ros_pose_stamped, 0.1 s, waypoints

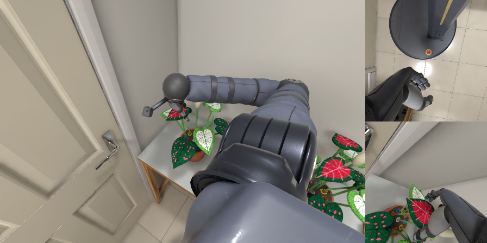R 371 -456 1157, -22 -30 -93, 89 -45 -7, 90, tips 15 -6 124, 24 99 125, 7 99 125, -10 40 66, -22 40 58. L -96 308 594, -61 52 -59, -40 44 80, 21, tips 15 -29 124, 21 -64 125, 4 -65 125, -12 -65 122, -28 -67 109. Base. Head -56 49. Camera 94 -65 1636, 37 -55 -75, -83 -56 0
right_pose: {position: {x: 0.3710, y: -0.4558, z: 1.1574}, orientation: {x: 0.832, y: 0.521, z: -0.177, w: 0.071}}
right_gripper: {position: 0.0902}
right_thumb: {thumb_x: 0.0148, thumb_y: -0.0061, thumb_z: 0.1242}
right_index: {index_x: 0.0240, index_y: 0.0991, index_z: 0.1252}
right_middle: {middle_x: 0.0067, middle_y: 0.0991, middle_z: 0.1250}
right_ring: {ring_x: -0.0099, ring_y: 0.0403, ring_z: 0.0658}
right_little: {little_x: -0.0220, little_y: 0.0403, little_z: 0.0579}
left_pose: {position: {x: -0.0958, y: 0.3082, z: 0.5936}, orientation: {x: 0.344, y: -0.824, z: -0.402, w: 0.204}}
left_gripper: {position: 0.0208}
left_thumb: {thumb_x: 0.0149, thumb_y: -0.0286, thumb_z: 0.1244}
left_index: {index_x: 0.0209, index_y: -0.0644, index_z: 0.1254}
left_middle: {middle_x: 0.0041, middle_y: -0.0645, middle_z: 0.1250}
left_ring: {ring_x: -0.0124, ring_y: -0.0651, ring_z: 0.1217}
left_little: {little_x: -0.0277, little_y: -0.0673, little_z: 0.1093}
base: {forward: 0.0000, left: 0.0000, turn_left: 0.000}
head: {pan: -0.978, tilt: 0.849}

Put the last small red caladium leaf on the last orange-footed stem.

right_pose: {position: {x: 0.3719, y: -0.4536, z: 1.1632}, orientation: {x: 0.832, y: 0.521, z: -0.177, w: 0.071}}
right_gripper: {position: 0.0899}
right_thumb: {thumb_x: 0.0150, thumb_y: -0.0050, thumb_z: 0.1242}
right_index: {index_x: 0.0241, index_y: 0.0992, index_z: 0.1252}
right_middle: {middle_x: 0.0066, middle_y: 0.0993, middle_z: 0.1250}
right_ring: {ring_x: -0.0099, ring_y: 0.0403, ring_z: 0.0663}
right_little: {little_x: -0.0219, little_y: 0.0403, little_z: 0.0579}
left_pose: {position: {x: -0.0951, y: 0.3084, z: 0.5940}, orientation: {x: 0.340, y: -0.825, z: -0.403, w: 0.202}}
left_gripper: {position: 0.0209}
left_thumb: {thumb_x: 0.0148, thumb_y: -0.0287, thumb_z: 0.1249}
left_index: {index_x: 0.0209, index_y: -0.0645, index_z: 0.1254}
left_middle: {middle_x: 0.0041, middle_y: -0.0648, middle_z: 0.1257}
left_little: {little_x: -0.0276, little_y: -0.0674, little_z: 0.1092}
base: {forward: 0.0008, left: 0.0000, turn_left: 0.000}
head: {pan: -0.966, tilt: 0.844}
